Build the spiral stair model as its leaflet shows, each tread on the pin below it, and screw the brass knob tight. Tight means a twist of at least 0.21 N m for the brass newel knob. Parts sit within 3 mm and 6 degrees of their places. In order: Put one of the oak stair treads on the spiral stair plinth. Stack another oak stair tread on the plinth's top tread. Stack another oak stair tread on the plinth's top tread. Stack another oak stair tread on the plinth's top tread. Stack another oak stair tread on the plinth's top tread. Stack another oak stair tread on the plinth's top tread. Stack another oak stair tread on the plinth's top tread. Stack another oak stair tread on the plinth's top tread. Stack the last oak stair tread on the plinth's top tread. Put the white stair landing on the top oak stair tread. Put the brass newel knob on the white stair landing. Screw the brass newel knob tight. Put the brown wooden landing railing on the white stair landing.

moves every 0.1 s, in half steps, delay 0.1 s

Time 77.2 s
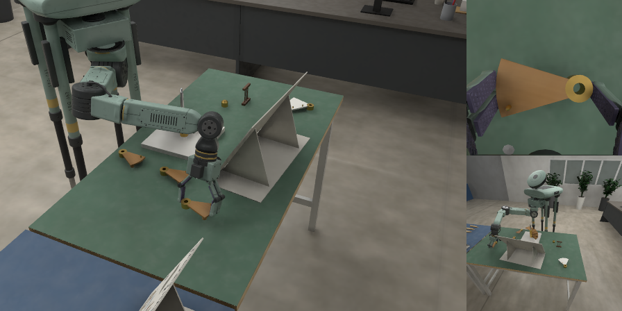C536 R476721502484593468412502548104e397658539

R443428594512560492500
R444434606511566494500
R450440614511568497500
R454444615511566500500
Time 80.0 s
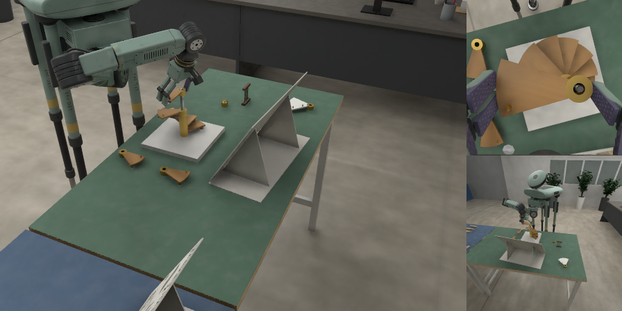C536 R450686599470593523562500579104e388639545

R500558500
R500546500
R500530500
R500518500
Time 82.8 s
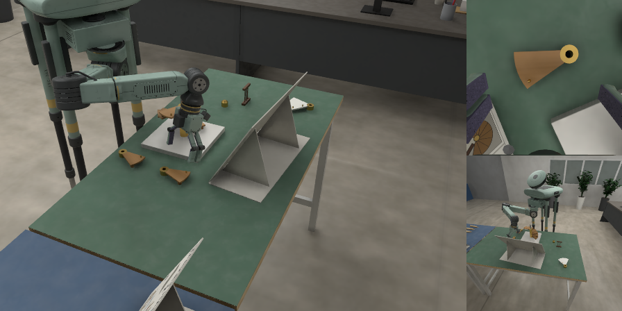C536 R458716553479595478427500568120e385653540

R477540490493472505500
R487524496496486502500
hold
hold
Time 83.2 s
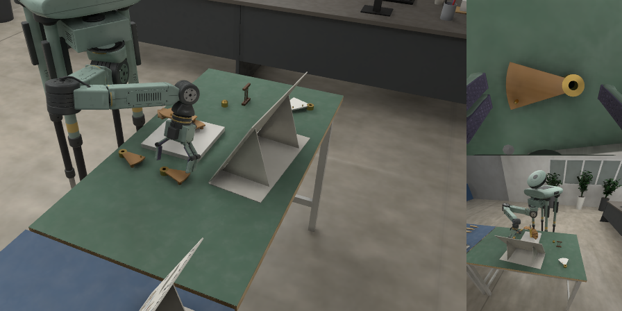C536 R453725550482593467412500548120e380656539

hold
R497514500
R497528500501500501500
R499534501
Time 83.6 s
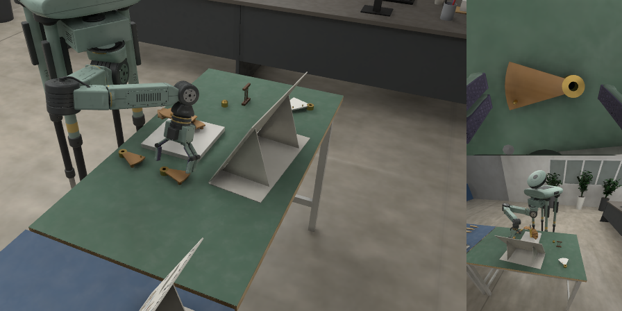C536 R453725550483593467412500547120e379657539

R501530501500498500473
R500518500
R500506500
hold
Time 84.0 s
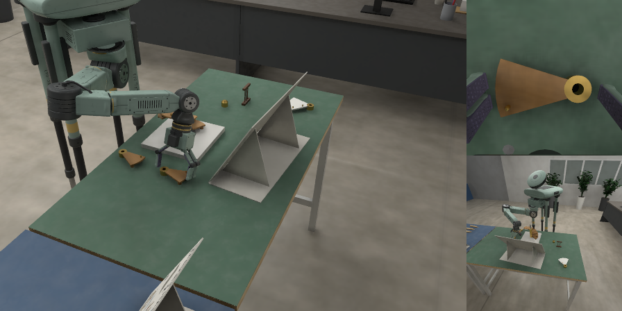C536 R452732550482593467411500546117e380659539

hold
hold
hold
hold
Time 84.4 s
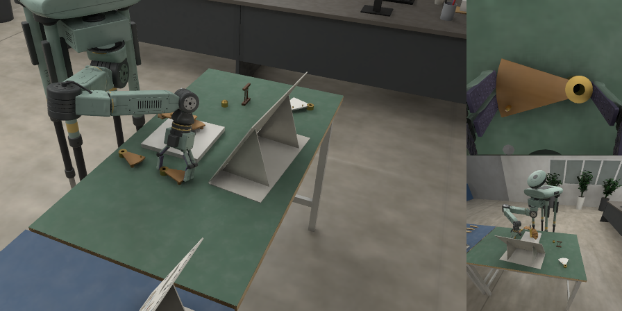C536 R452732550482593467411500546104e380659539

R500498500
R500486500500502500500
R499466504
R498436514503508500500
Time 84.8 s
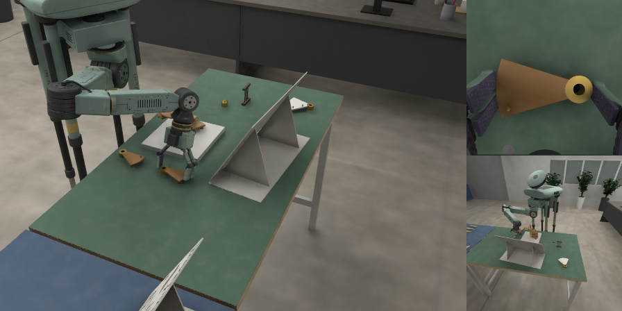C536 R452730550482593467412500547104e380659539

R494412527504516498500
R491394543506526500500
R488382557508534500500
R490380570508544500500
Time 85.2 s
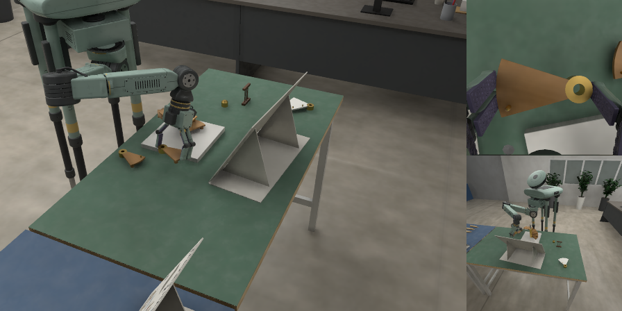C536 R451711557480594473419499559104e379651541

R491386578507552501500
R498390588506562503500
R506400595503572503500e541438529
R513414599500580506500e553458522
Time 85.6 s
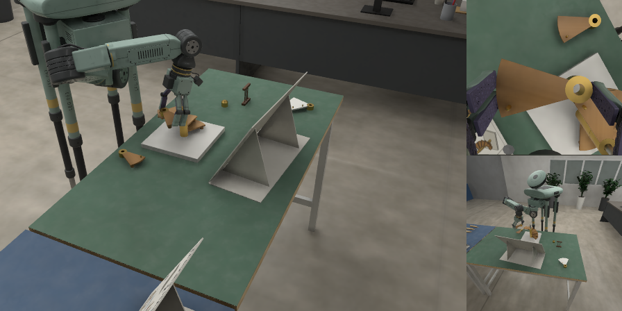C536 R450687574472595487448497586104e383636547

R518432595499580507500e564484510
R519458583498572509500e564500501
R517482564495558509500e551508498
R512504541496540507500e534508499
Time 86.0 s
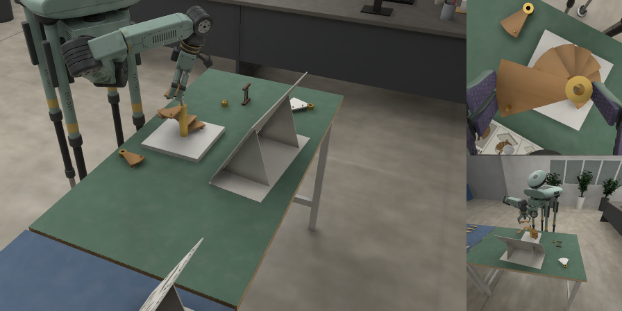C536 R453675593465594502500498600104e394631550

R507516520499520504500
R502512510501510501500
hold
R500500500
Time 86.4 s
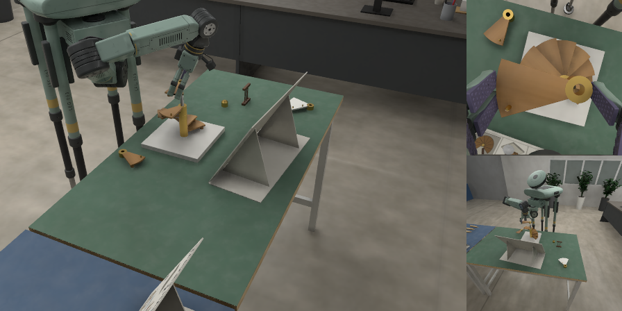C536 R454677597463593506515500599104e399631550

hold
R501502499
R500510500500498500500
R501520501499496499500
R501528501
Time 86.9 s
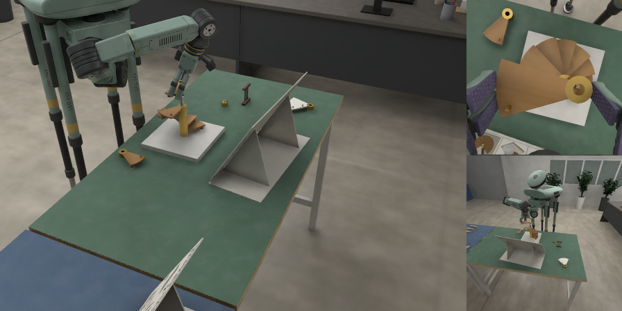C536 R454678597463593506514500599104e399632550

R501530499
R500532500
R500534500
R500532500500500500500
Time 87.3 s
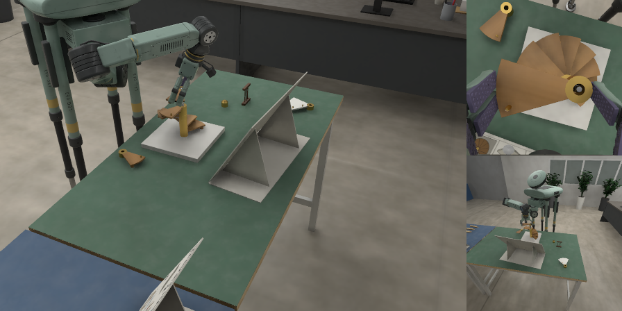C536 R455684597463593505513500599104e400634548

R500532500
R500532500
R500532500
R500526500
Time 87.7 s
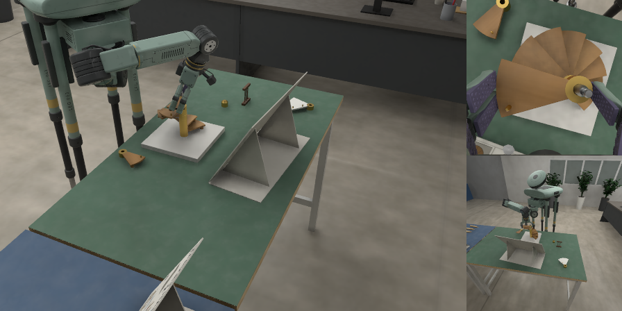C536 R455691597463593505513500599104e400637547

R500520500
R500512500
hold
hold
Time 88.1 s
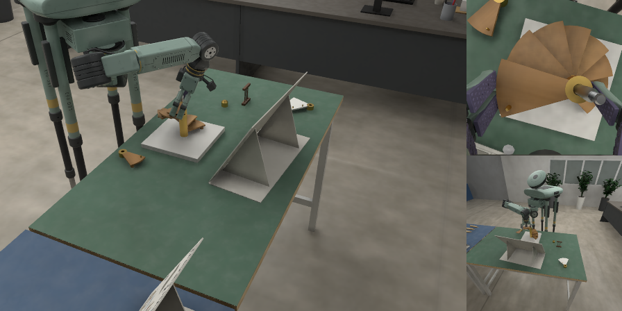C536 R455696597463593505513500599104e401639546

R500502500500500500516
hold
hold
hold
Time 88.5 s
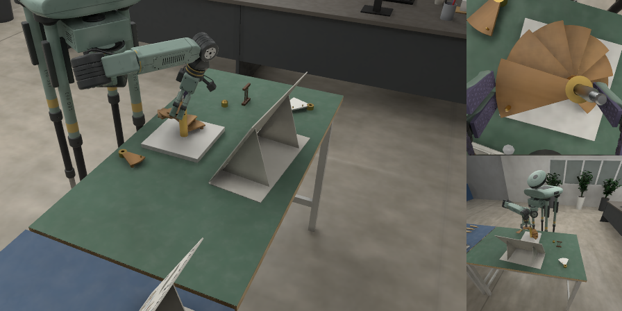C536 R455696597463593505513500599111e401639546

hold
hold
R503494500
R508482500
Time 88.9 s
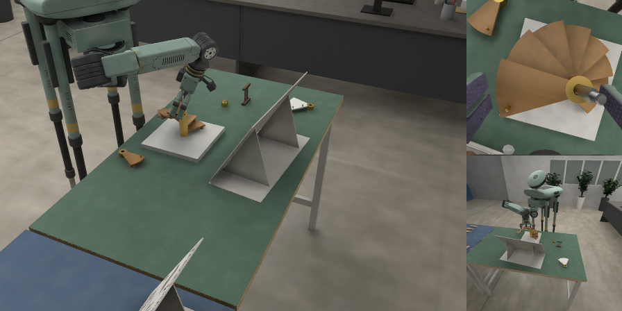C536 R455696597463593505513500599120e401639546

R518466498
R530448497
R530448497
R524462498
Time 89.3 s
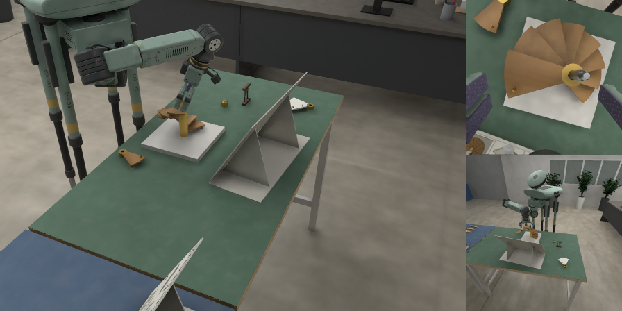C536 R459687597463593505513500599120e403636548

R517480496
hold
hold
hold
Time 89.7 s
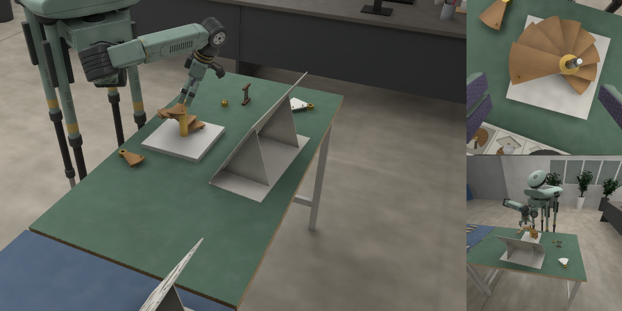C536 R462684596463593505513500599120e406634549

B499502501
B495506505
B489513510
R500498503 B483520515
B478527520
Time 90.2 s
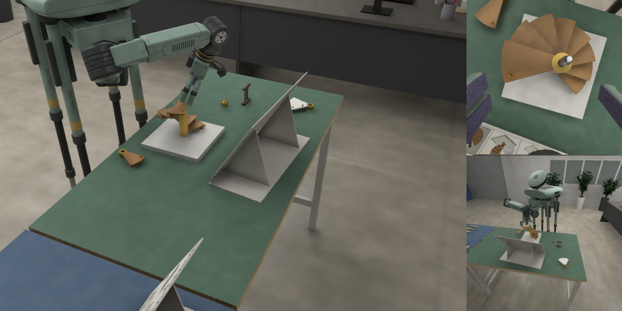C536 R464684601463593505512500599120e408634553

B473531524
B470534527
B467538530
B466540531
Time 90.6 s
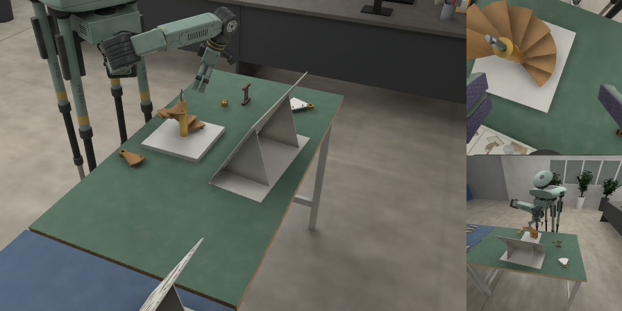C536 R471684625463593502505500600120e419634574

B466540530
B467539530
B469536528
B471533526
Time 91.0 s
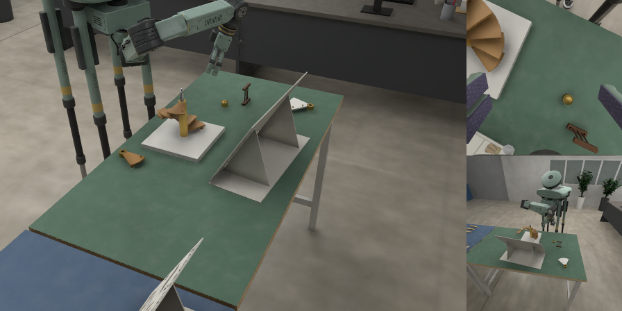C536 R479684658463593498496500600120e432634602

B476528522
B481523518
B486518514
B491511508
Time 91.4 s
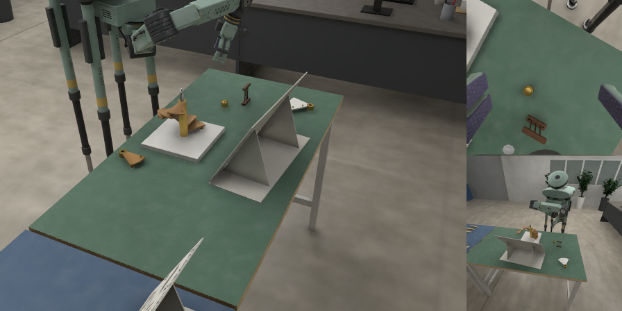C536 R483684683463593496489500599120e440634624

hold
hold
hold
hold
